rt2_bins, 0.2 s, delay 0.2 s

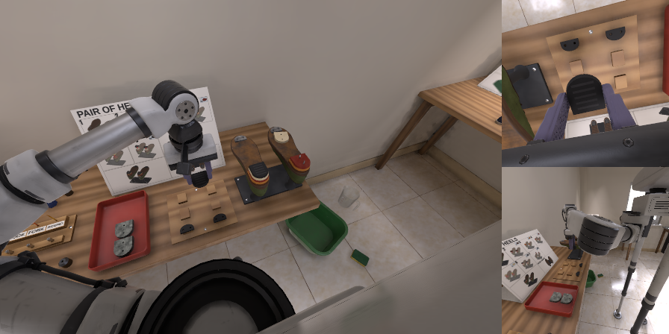R 594 -10 184, 0 1 -100, 0 100 1, 44. Base. Camera 242 -27 608, 60 -23 -76, -35 -94 0

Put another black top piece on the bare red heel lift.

0 124 94 139 128 128 128 177 128 128 128
